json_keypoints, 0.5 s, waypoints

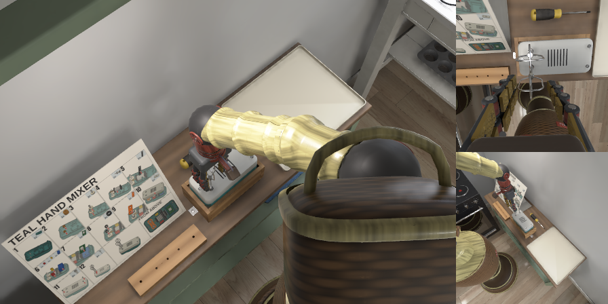R 422 227 261, 2 0 -100, 37 -93 0, 52. Base. Camera -38 339 1439, 39 -13 -91, -33 -94 -1
{"arm": {"points": [419.7, 226.8, 381.4, 408.4, 260.7, 261.3, 435.1, 194.1, 261.5]}, "base": [0.0, 0.0, 0.000]}

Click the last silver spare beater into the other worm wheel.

{"arm": {"points": [415.8, 225.8, 438.1, 404.5, 259.6, 318.0, 431.2, 193.0, 318.2]}, "base": [-0.1, -0.1, 0.000]}
